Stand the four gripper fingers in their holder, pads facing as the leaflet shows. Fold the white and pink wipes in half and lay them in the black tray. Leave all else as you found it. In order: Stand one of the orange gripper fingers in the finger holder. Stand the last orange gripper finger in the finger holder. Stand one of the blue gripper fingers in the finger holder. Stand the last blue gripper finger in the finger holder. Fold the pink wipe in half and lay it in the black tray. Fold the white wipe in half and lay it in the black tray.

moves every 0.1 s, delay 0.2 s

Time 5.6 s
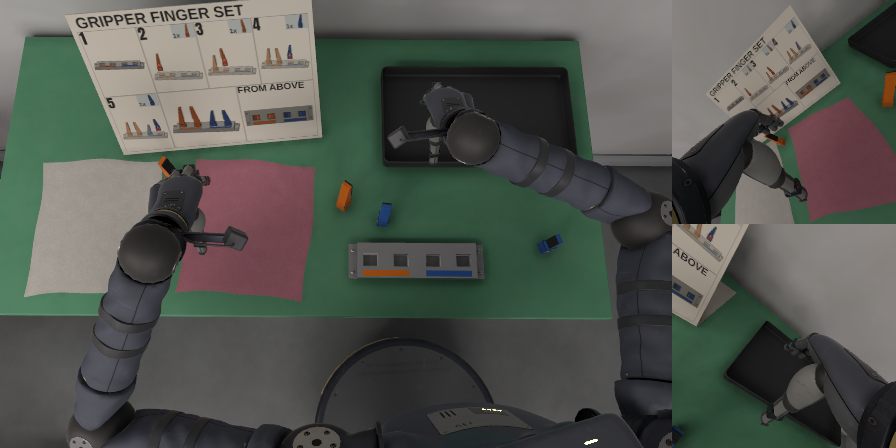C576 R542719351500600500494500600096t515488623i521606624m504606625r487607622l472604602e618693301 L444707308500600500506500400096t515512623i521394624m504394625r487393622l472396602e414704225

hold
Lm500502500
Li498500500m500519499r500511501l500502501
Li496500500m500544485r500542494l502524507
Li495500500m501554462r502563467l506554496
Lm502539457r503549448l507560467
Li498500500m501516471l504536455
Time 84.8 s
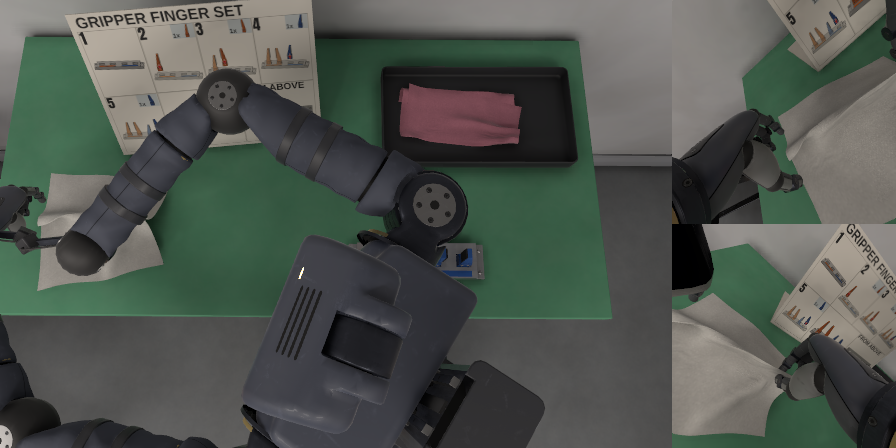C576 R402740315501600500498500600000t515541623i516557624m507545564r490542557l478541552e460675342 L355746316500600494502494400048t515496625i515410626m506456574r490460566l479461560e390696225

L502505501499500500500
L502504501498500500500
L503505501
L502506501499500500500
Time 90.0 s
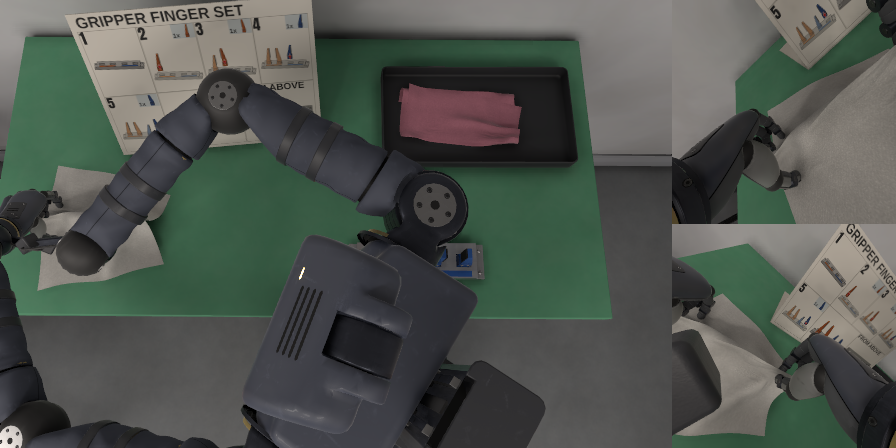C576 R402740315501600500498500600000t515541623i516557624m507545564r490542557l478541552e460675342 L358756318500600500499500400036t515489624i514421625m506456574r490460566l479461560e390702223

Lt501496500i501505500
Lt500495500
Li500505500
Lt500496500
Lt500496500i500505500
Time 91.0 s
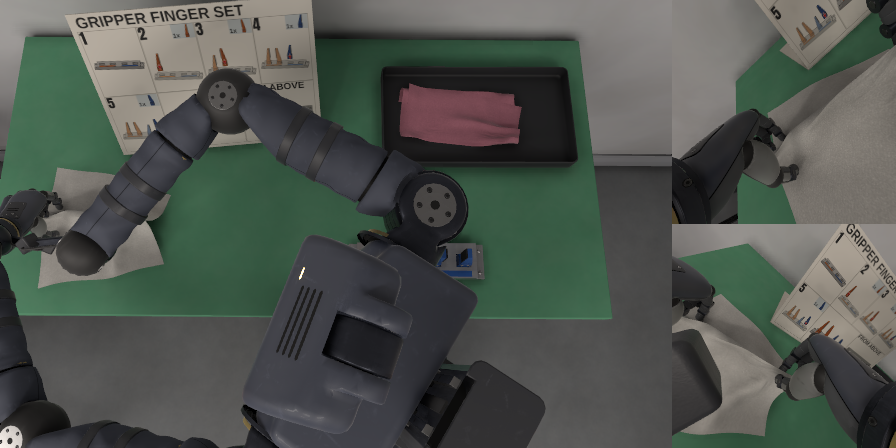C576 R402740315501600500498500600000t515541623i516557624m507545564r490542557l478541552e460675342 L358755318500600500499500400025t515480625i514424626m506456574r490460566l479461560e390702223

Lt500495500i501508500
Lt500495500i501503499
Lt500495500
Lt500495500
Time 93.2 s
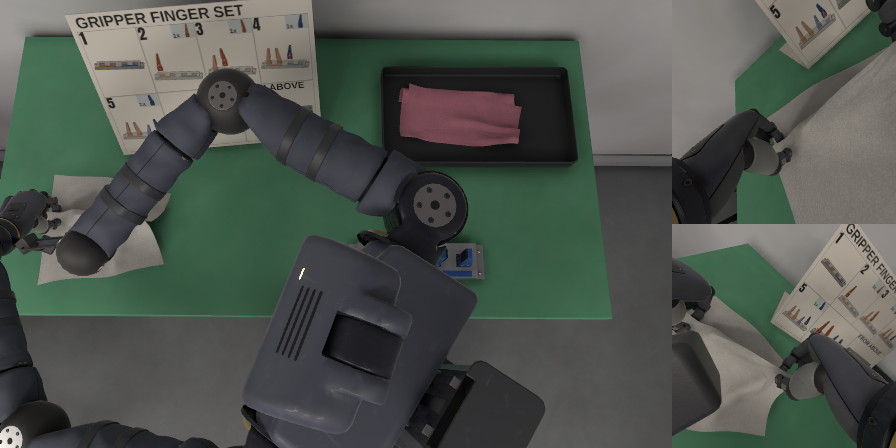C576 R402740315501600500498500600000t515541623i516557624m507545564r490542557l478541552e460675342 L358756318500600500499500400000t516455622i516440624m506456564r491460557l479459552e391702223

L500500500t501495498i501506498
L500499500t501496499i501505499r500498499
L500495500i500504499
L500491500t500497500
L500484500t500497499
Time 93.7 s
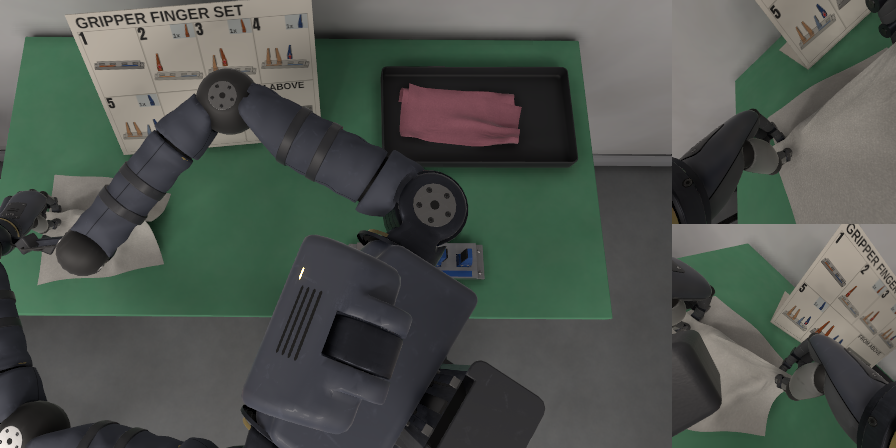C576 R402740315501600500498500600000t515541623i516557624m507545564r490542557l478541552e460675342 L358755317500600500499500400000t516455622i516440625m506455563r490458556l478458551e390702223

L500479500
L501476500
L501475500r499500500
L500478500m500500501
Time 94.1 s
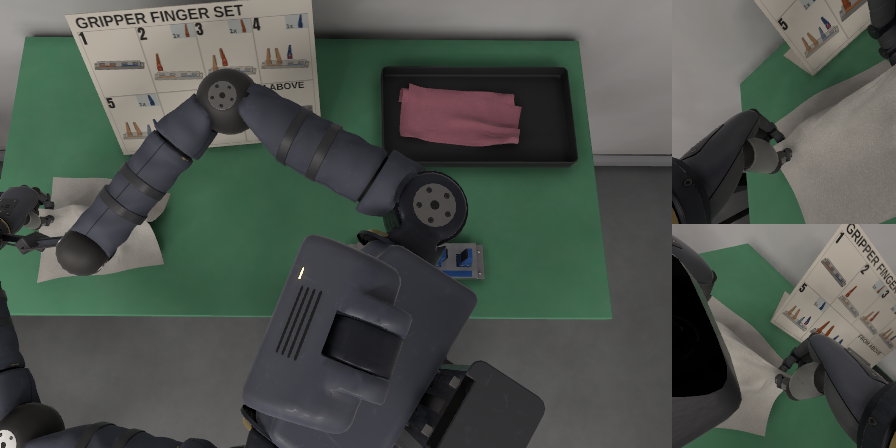C576 R402740315501600500498500600000t515541623i516557624m507545564r490542557l478541552e460675342 L358745317500600500499500400000t515455623i516440625m506455563r490457556l478458551e390698222

L500483501
L501491501i500504499r500500501
hold
L500500500
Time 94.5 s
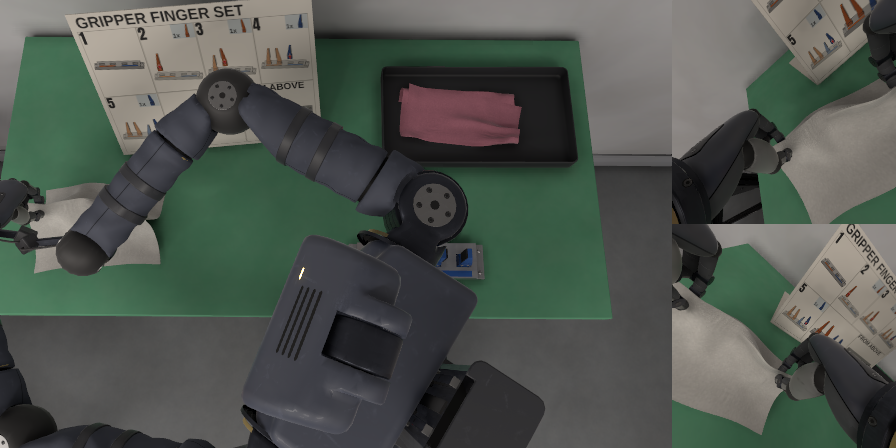C576 R402740315501600500498500600000t515541623i516557624m507545564r490542557l478541552e460675342 L358739318500600500499500400000t515455623i516440625m506455564r490458557l478458551e389695222

hold
Ll500500501
R501499500 L500499499
R502492501 L499492498
R503482501e504483502 L497482496500499500500e498488497
R506472502500499501500e507471502 L497472494501498500500e497483494
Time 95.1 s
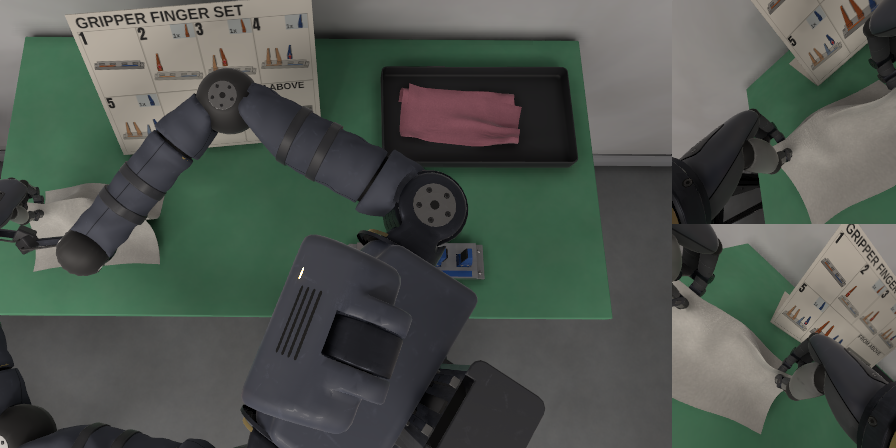C576 R402738315501600500498500600000t515541623i516557624m507545564r490542557l478541552e460674342 L358738317500600500499500400000t515455623i516440625m506455564r490458557l478458552e389695222

R509466504501497501500e511469505 L498466492501496500500m500500501
R512464508502493500500e516465508 L504465490502492500500
R513466512502490500500e520465511 L510466490502489500500
R515469514503487500500 L515469490503487501500
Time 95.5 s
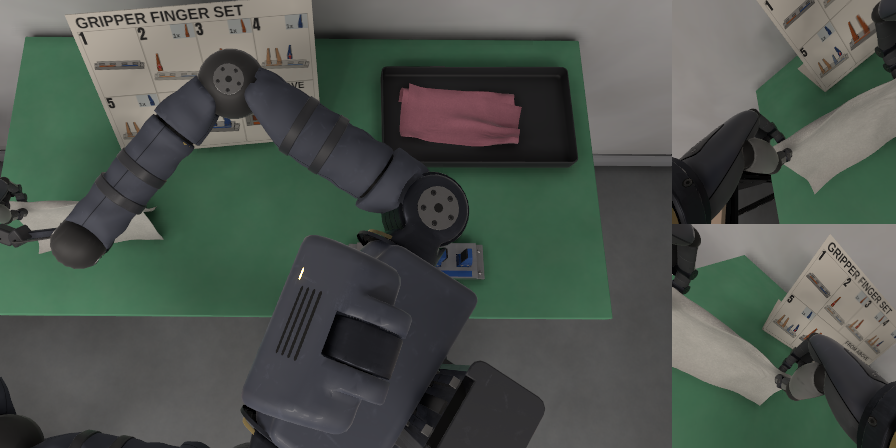C576 R405725317500600502493498600000t515541623i516557624m507545564r490542557l478541552e465661344 L357725314500600502506502400000t515455623i516440625m506455564r490458557l478458552e388687217

R516474514503486500500 L517473491503486501500
R513479513503488500500 L515479493503488500500
R509485510502492500500 L511485495502491500500
R504492505501496500500 L505493497501495500500
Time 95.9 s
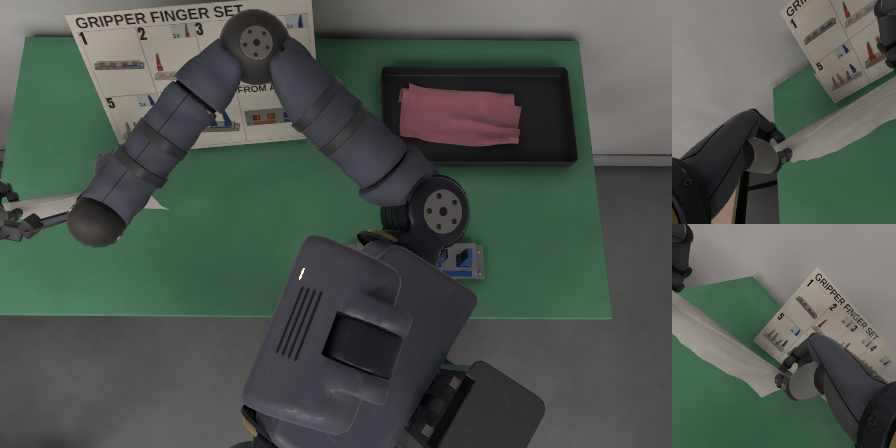C576 R411713323498600506474494596000t515541623i516557624m507545564r490542557l478541552e475652352 L364713311498600506525506403000t516455623i516440625m506455564r490458557l478458552e388681208

hold
R500500500
hold
hold
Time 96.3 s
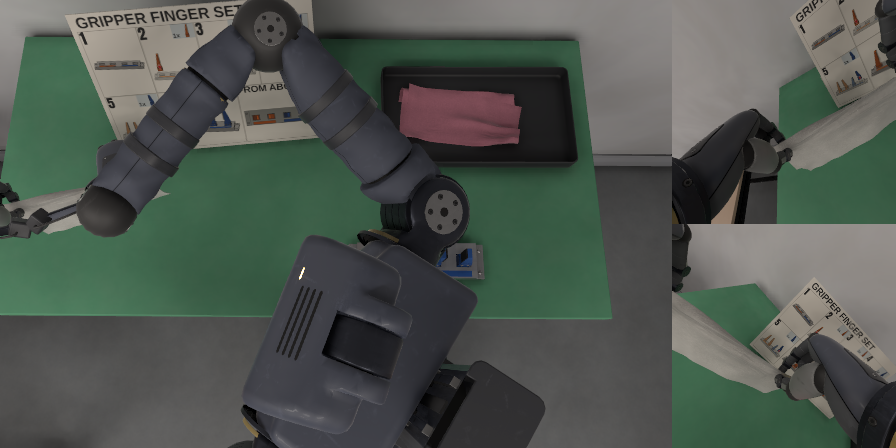C576 R412711324498600507471493595000t516541623i516557624m507545564r490542557l478541552e477650353 L366711310498600507529507405000t516455623i516440625m506455564r490458557l478458552e388680206

hold
hold
hold
hold
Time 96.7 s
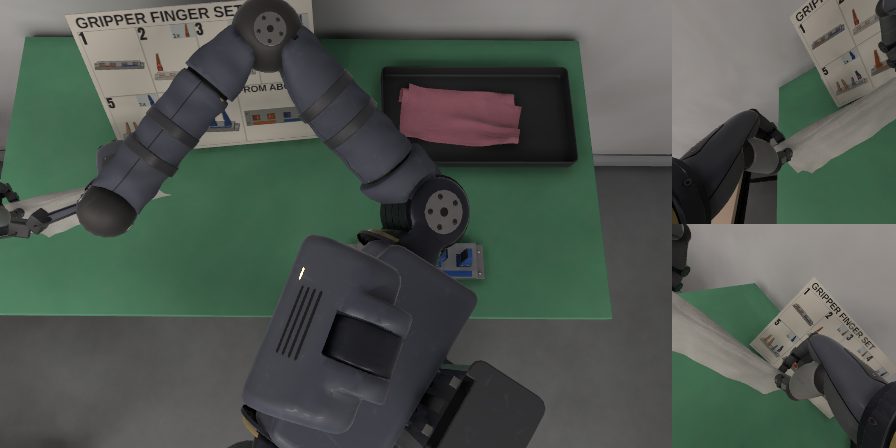C576 R412711324498600507471493595000t516541623i516557624m507545564r490542557l478541552e477650353 L366711310498600507529507405000t516455623i516440625m506455564r490458557l478458552e388680206

hold
hold
hold
B498500495
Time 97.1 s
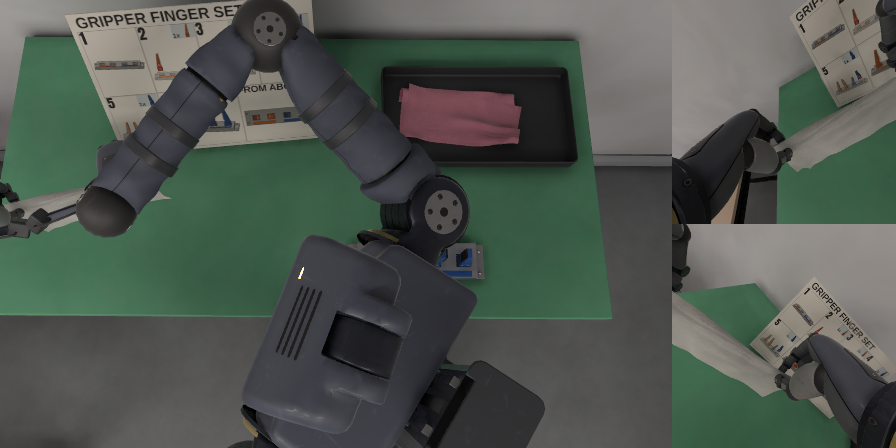C576 R412711324498600507471493595000t516541623i516557624m507545564r490542557l478541552e477650353 L366711310498600507529507405000t516455623i516440625m506455564r490458557l478458552e388680206

B493500485
Lt500497499 B487500472
R504499501 L503498501 B482501460
B478501449
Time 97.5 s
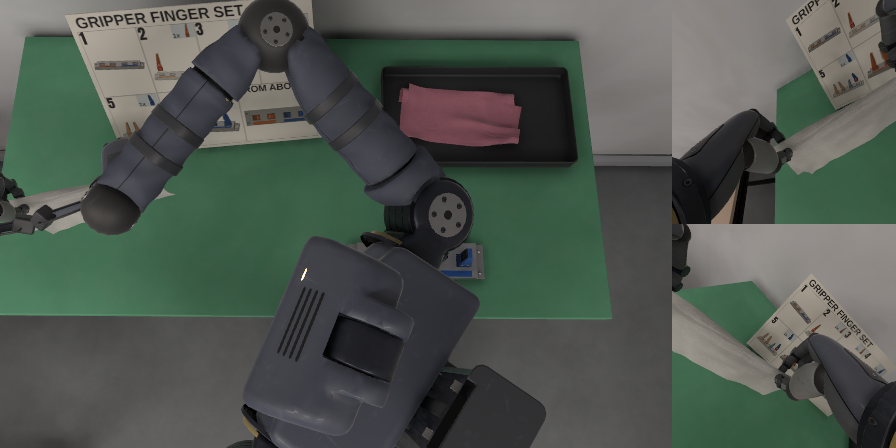C576 R420711328499600507476493597000t516541623i516557624m507545564r490542557l478541552e483650353 L372712316499600507523507403000t516455623i516440625m506455564r490458557l478458552e389680210

B473501441
R501499501 L500499501 B470502434
B468502428
B466502425
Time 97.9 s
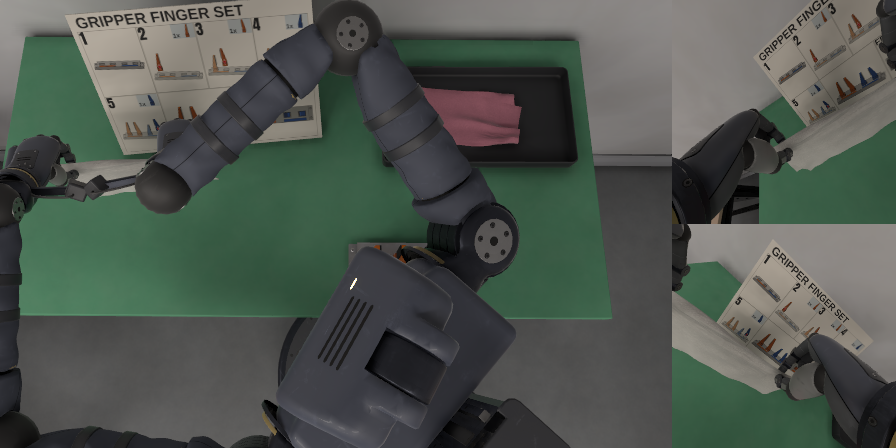C576 R442711336500600507492493599000t516541623i516557624m507545564r490542557l478541552e512650350 L393711332500600507508507401000t517455623i516440625m506455564r490458557l478458552e393680226

B465502425
L500500499 B466503424
B467502427
B469502434
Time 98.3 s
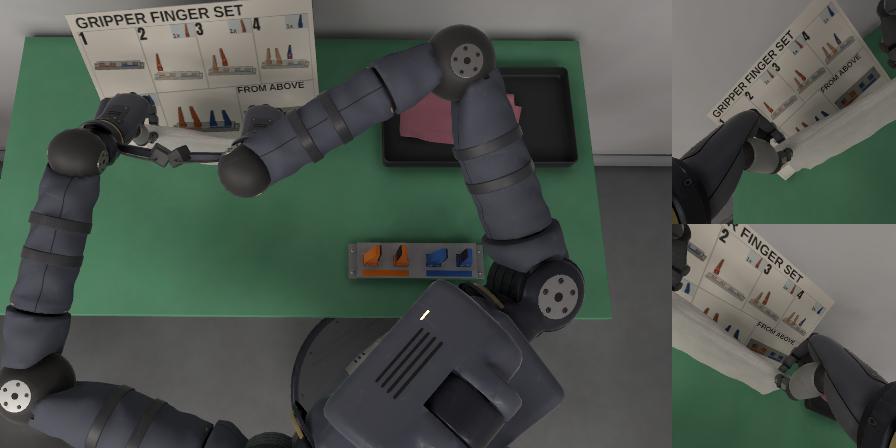C576 R477711341501600507515493599000t516541623i516557624m507545564r490542557l478541552e548650339 L429711348501600507485507401000t517455623i516440625m506455564r490458557l478458552e403680246

B473502441
R499500499 L498500499 B477502448
B481501460
B486501472
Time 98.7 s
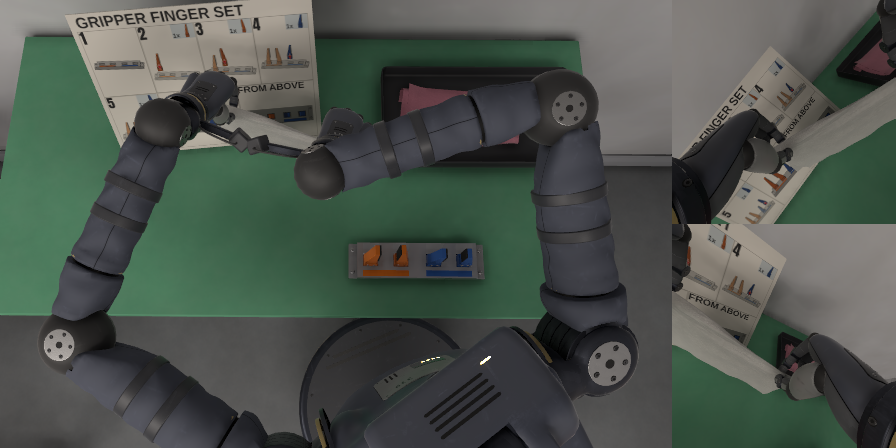C576 R505711339502600506533493594000t516541623i516557624m507545564r490542557l478541552e574650324 L459711355502600507466507406000t517455623i516440625m506455564r490458557l478458552e415680259

R498500500 L497500499 B492501483
R497500500
hold
hold
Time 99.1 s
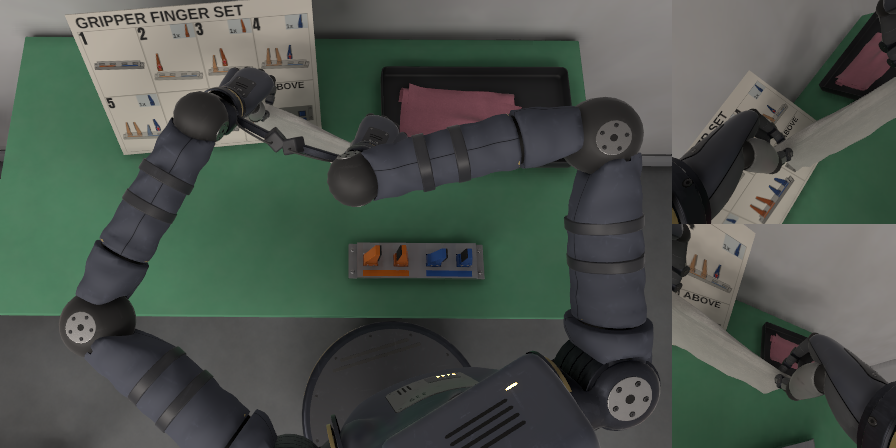C576 R513711337502600506538493592000t515541623i516557624m507545564r490542557l478541552e581650318 L468711355503600507461507408000t517455623i516440625m506455564r490458557l478458552e419680262

hold
hold
B500500500
hold
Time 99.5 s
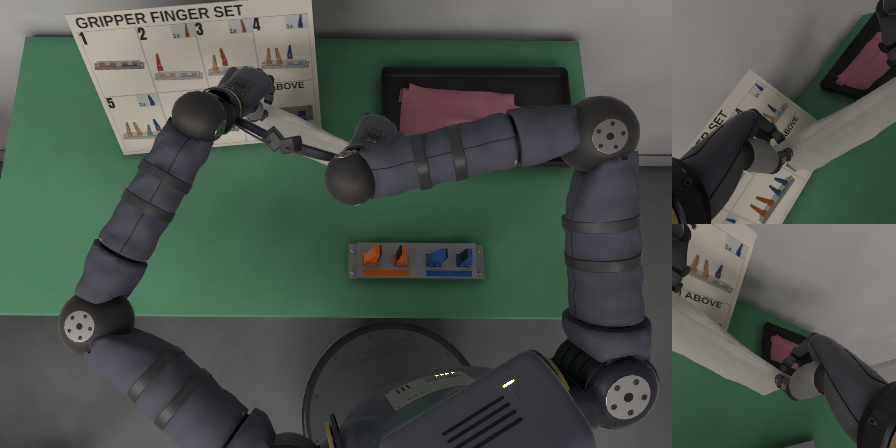C576 R513711337503600506538493592000t515541623i516557624m507545564r490542557l478541552e581650318 L468711356503600507461507408000t517455623i516440625m506455564r490458557l478458552e419680262

hold
hold
hold
hold
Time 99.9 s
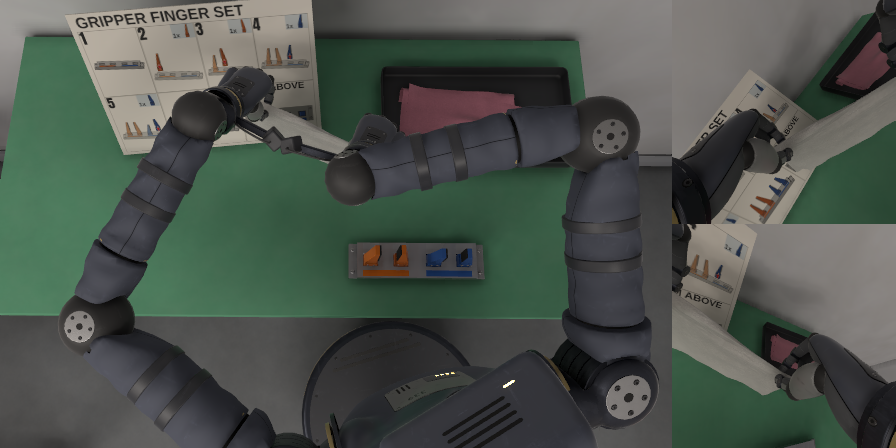C576 R513711337503600506538493592000t515541623i516557624m507545564r490542557l478541552e581650318 L467711356503600507461507408000t517455623i516440625m506455564r490458557l478458552e419680262

hold
hold
hold
hold
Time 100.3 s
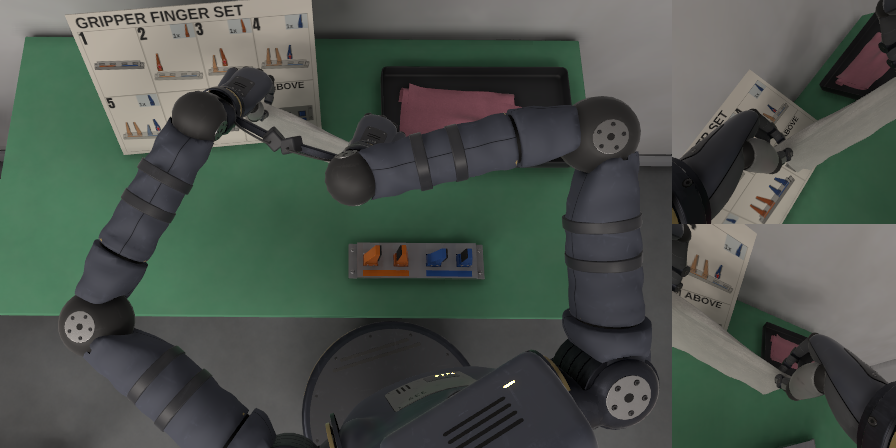C576 R513711337503600506538493592000t515541623i516557624m507545564r490542557l478541552e581650318 L468711356503600507461507408000t517455623i516440625m506455564r490458557l478458552e419680262

hold
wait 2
R509500502502496499500 L508500497502496499500
R520500506505492499500 L517499493505492499500
R531499509507489499500 L526499489507489500500
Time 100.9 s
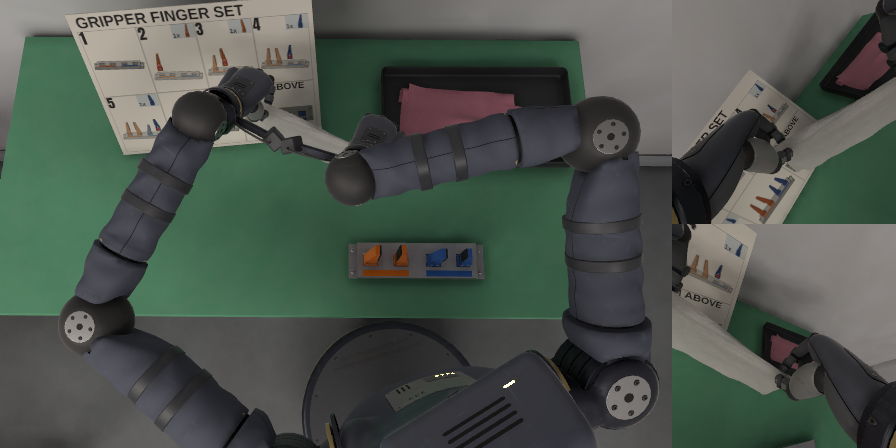C576 R514711337503600507536492593000t515541623i516557624m507545564r490542557l478541552e582650318 L469711355503600508463509407000t517455623i516440625m506455564r490458557l478458552e418680262

R538499511508486499500 L533498487508486499500
R542499513509485498500e554499495 L537499488509484498500
R544499515510485498500e558501491 L540499491509485498500
R545500518509487499500e560507488 L541499496509487498500
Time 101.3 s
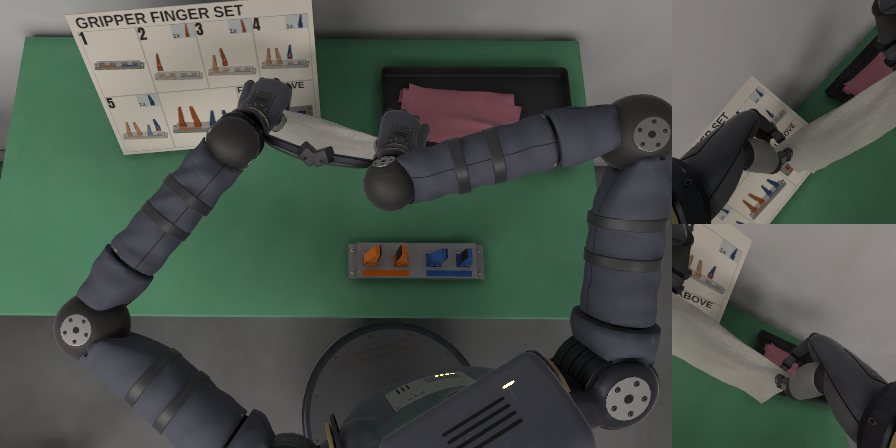C576 R527711342502598518520482596000t515541623i516557624m507545564r490542557l478541552e602650317 L480711351502598518480518404000t516455623i516440625m506455564r490458557l478458552e419679262

R546501521508490499500e560512485 L542500503508489498500
R544502523507493499500e555516483 L542502511507492499500
R542501524505496499500e549517481 L541502517505495499500
R541501525504498500500e543517480 L540502522504498500500
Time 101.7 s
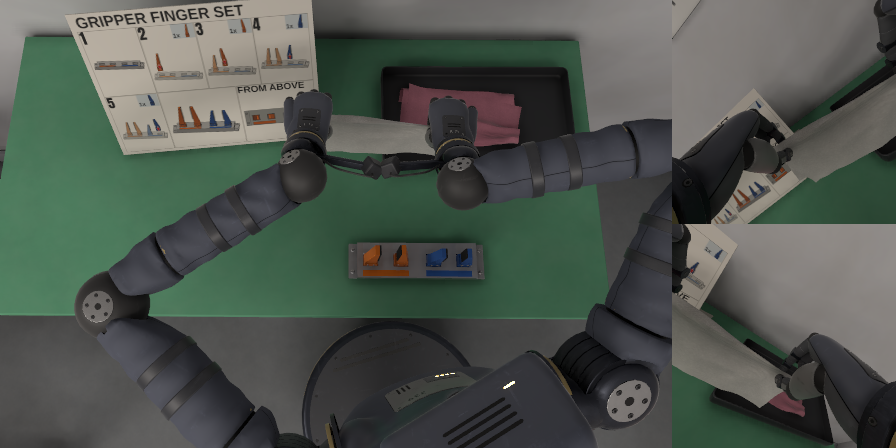C576 R546711351500595531502469595000t516541623i516557624m507545564r490542557l478541552e627655311 L498711351500595531498531405000t516455623i516440625m506455564r490458557l478458552e429680273

R540501526504499500500e538518480 L539502524504499500500
R540502526504500500500e534518479 L539502526504500500500
R540503526504500500500e530519479 L539502527504500500500
R540501527504500500500e527519479 L539501527504500500500
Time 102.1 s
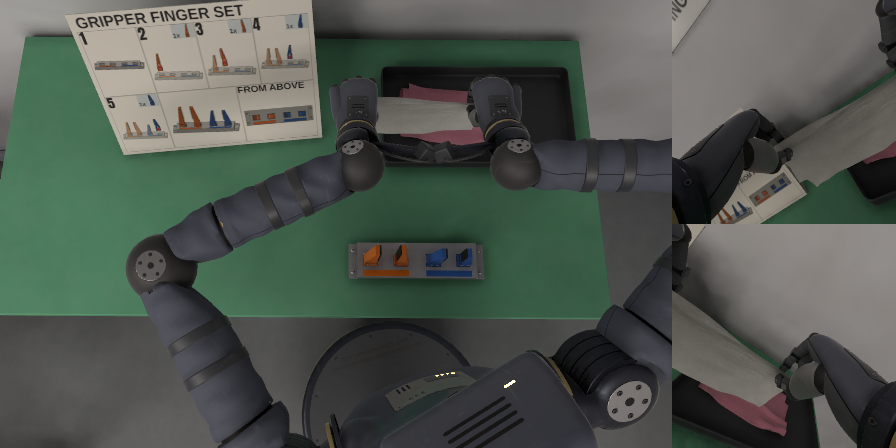C576 R564711362499593537499463593000t516541623i516557624m507545564r490542557l478541552e645662302 L515711361499593537501537407000t516455623i516440625m506455564r490458557l478458552e445681284

R539502527504500500500e524517480 L538502527504500500500
R535504528504501500500e518516485 L534504529504500500500
R529506530504501500500e510518493 L528506531504500500500
R519508530504500500500 L518509531504500500500
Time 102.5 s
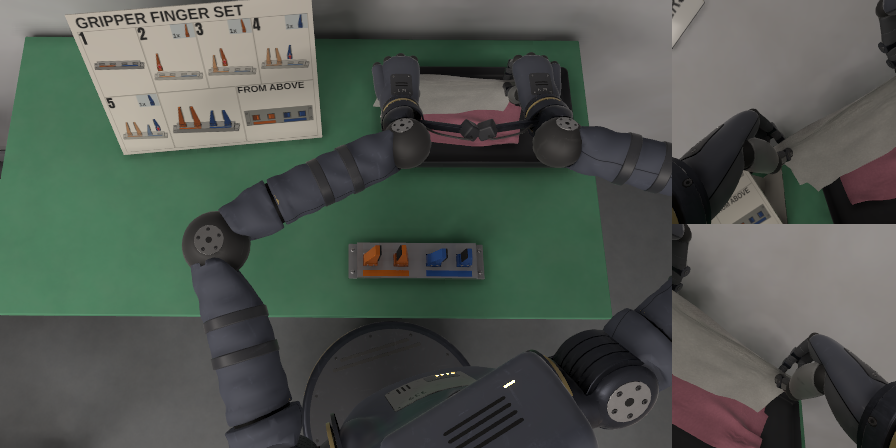C576 R583713376499590543499457590000t516541623i516557624m507545564r490542557l478541552e655670294 L534712375499591542501542409000t516455623i516440625m506455564r490458557l478458552e464682291

R510511529504500500500 L509511530505500499500
R503513528504500500500 L502514529505500499500
R500515525504500500500 L498516526504500500500
R500517514503500500500 L498518515
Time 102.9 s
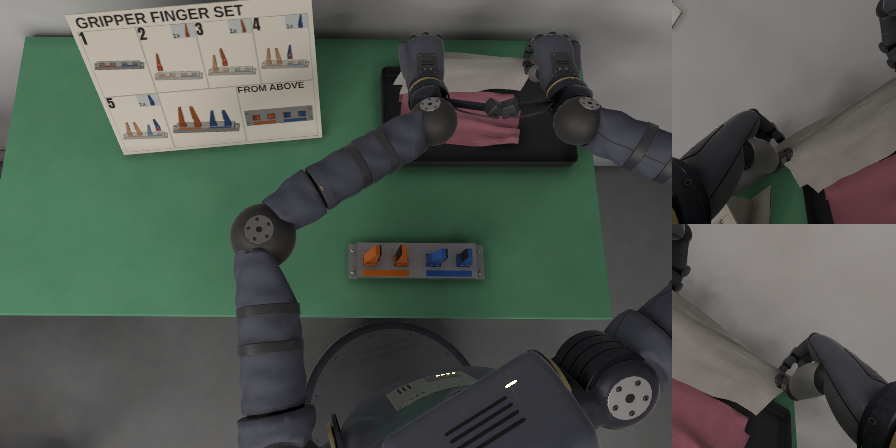C576 R589717387500588547499453588000t516541623i516557624m507545564r490542557l478541552e654674296 L540716387499588547501547412000t516455623i516440625m506455564r490458557l478458552e476687293

R500519501 L499519502e500510499
R500519491500500500500 L499519492e492507498
R500519486498500500500 L498519487498500500500
R500520482496500500500 L498521482496500500500
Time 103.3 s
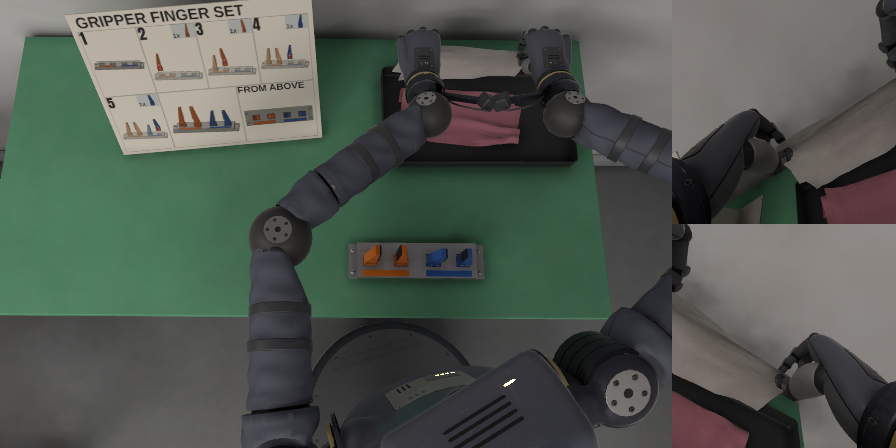C576 R589724392499587550499450587000t516541623i516557624m507545564r490542557l478541552e652677299 L540724391499587549501549413000t516455623i516440625m506455564r490458557l478458552e478691293

R500522479494500500500e505502495 L500522479494500500500
R500523477493500500500e505501495 L500522477493500500500
R500521477494500500500e505506495 L499522477493500500500e490514497
R500522477493500500500e506511494 L499522477494500500500e491521496
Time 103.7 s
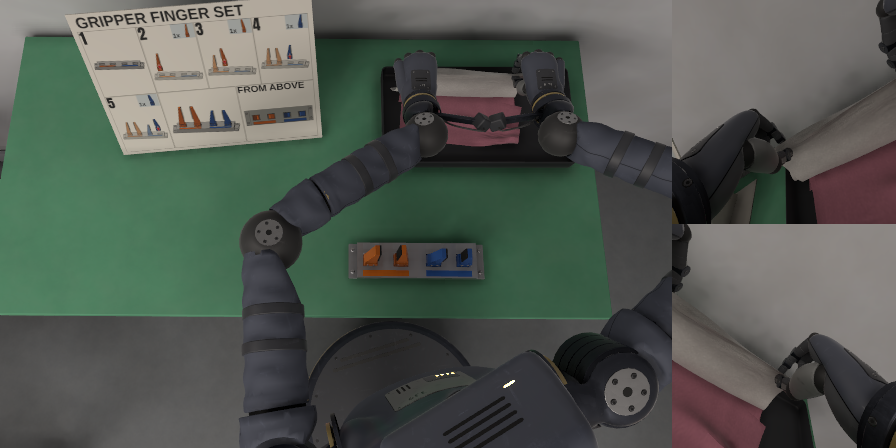C576 R589734384499590544499456590000t516541623i516557624m507545564r490542557l478541552e654678297 L540734383499590544501544410000t516455623i516440625m506455564r490458557l478458552e473694293

R500522478493500500500 L500523478493500500500
R501522478493501500500 L500522478493500500500
R501522477494500500500 L500521478494500500500
R500518481495500500500 L500518481495500500500
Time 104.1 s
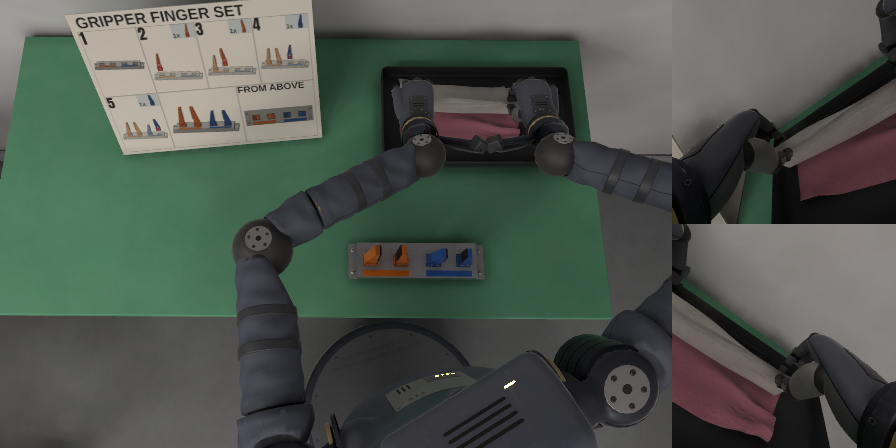C576 R589744373499594535499465594000t516541623i516557624m507545564r490542557l478541552e656682295 L540744373500594535501535406000t516455623i516440625m506455564r490458557l478458552e470702291

R500513486496500500500 L500514486496500500500
R500507493 L499507493497500500500
R500502498499500500500 L499502498
R500500500
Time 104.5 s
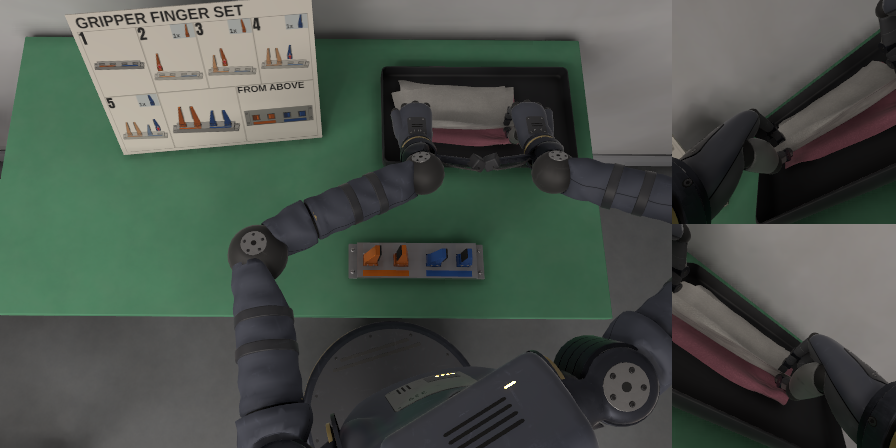C576 R589751366499596528499472596000t516541623i516557624m507545564r490542557l478541552e657684293 L540751365500596528501528404000t516455623i516440625m506455564r490458557l478458552e468705290

hold
Rm500500501r500500501 Li500503499
R500500499t500499500i500500499m500500502r500499502l500500501 Lt499502500i500501499m500500502r500500502l501501501
R500500498t499492501i499505501m500498504r500498506l501499505 L500499498t499511501i500497500r500500504l501502505
R501500496t500487501i499509501m499499505r500499504l500499504 L500499495t499516502i500494501m500501505r500501504l500501503
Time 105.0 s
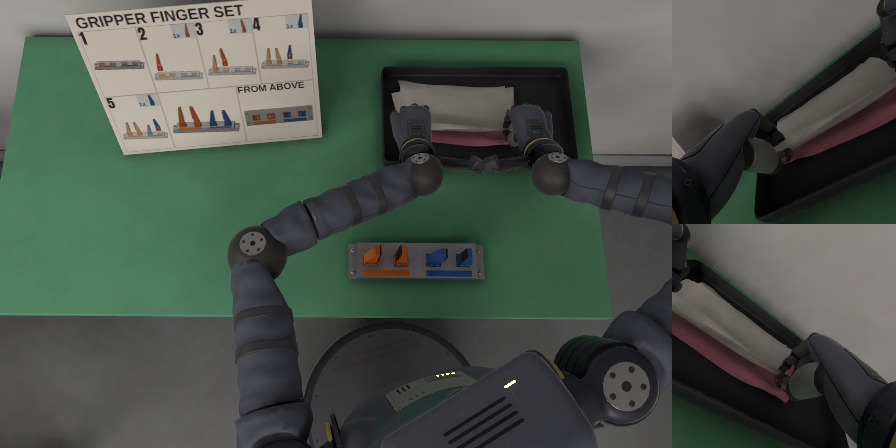C576 R589751366499596528499472596000t516541623i516557624m507545565r490542558l478541552e657684294 L540751365500596527501527404000t516456623i516440624m506455565r490458558l478459552e468705290

R500499493t500488501i499508501 L500500492t499514501i499494501r500501503l500501505
R499498489m500500503r500500502l500500502 L500499490m500500503r500500502l501502503
R499496489m500500502 L500497489t500503500m500500502r500500502l501501503
R500490495m500500502r500500502l500500502 L501490495m500500502r500500502e497493501
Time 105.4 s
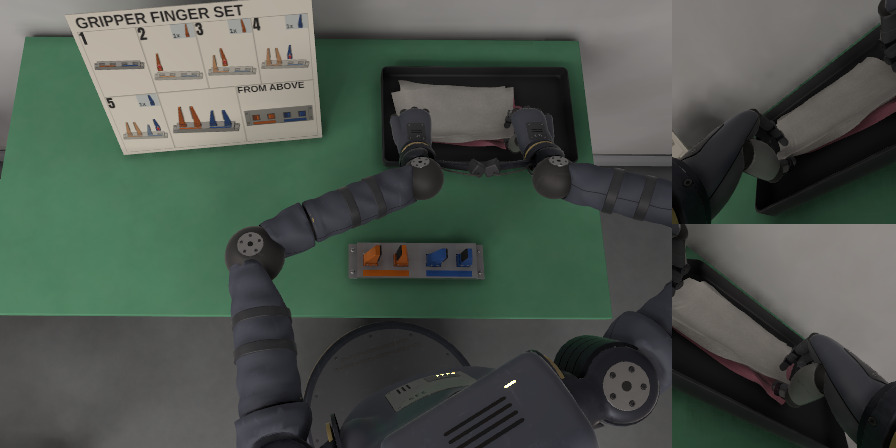C576 R589751363499596528499472596011t515528624i515565625m506543570r490541562l478540556e658684292 L540751362500596528501528404012t515472624i515434625m507456570r490459563l478461558e467705290

R500482501499500500500m500500502r500500502l500500502 L500481502m500500502e500487503
R500472504m500500502r500500502 L499472504499500500500m500500502r500501501e501484504
R499465503499500499500m500500502 L499466502m500500502r500501501e498481503
R499462494m500500502l501499501 L499461494499500500500m500500502r500501501e498480503
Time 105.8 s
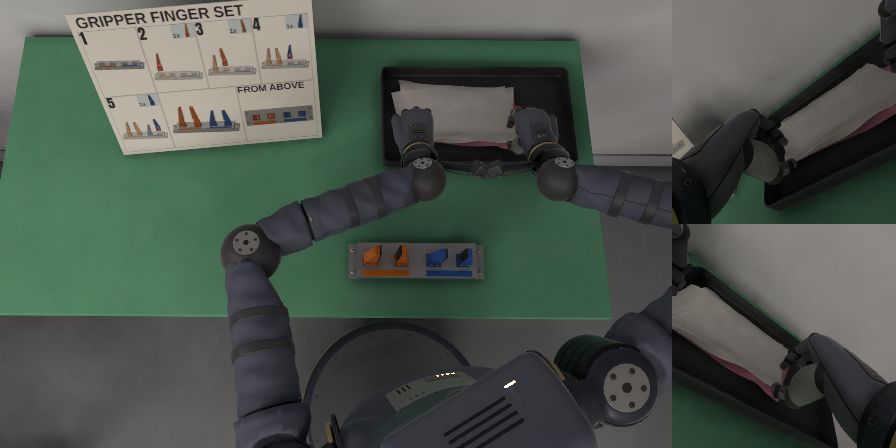C576 R589743362499596527500473596013t515527624i515566625m506543572r490541565l478540559e660683290 L540743362500596527501527404013t515473624i515433625m507457572r490459565l479461559e466701290

R499461485499500500500 L500460485e494480501
R500461475 L500461475r500500501e492480500
R501461468 L500462469e490480499
R500463465 L500463465e492481499
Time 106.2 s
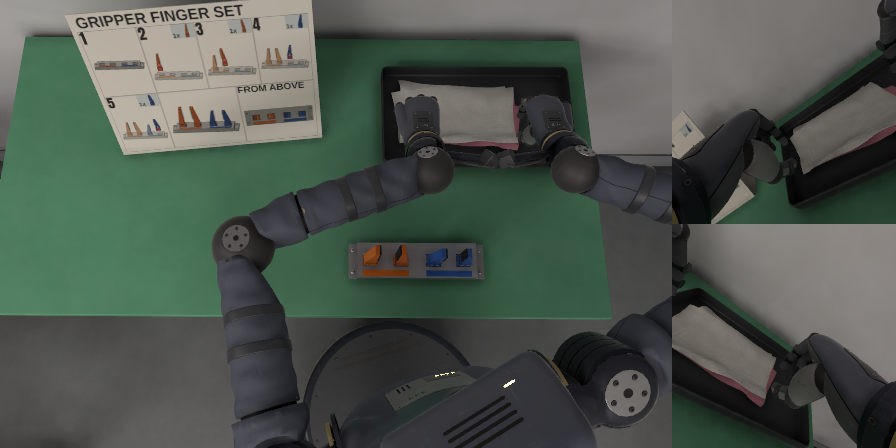C576 R589726356500597526499474597013t515527624i515566625m506543574r490541566l479539560e663680285 L540726356500596526501526404013t515473624i515433625m507457574r490460566l479461560e463692291

R500466465 L500465465
R500471472 L500471471
R500479480 L500479479
R500489490 L500489490
